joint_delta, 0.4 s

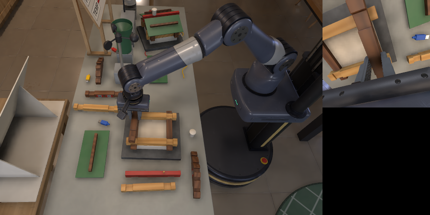R joints -21 61 45 -1 75 -65, 638 214 118, 0 -2 -100, 100 -8 0, 23. Torso joints 463. Base. Camera 581 667 839, -5 -57 -82, -100 2 5

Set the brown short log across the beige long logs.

R498514499503483477477
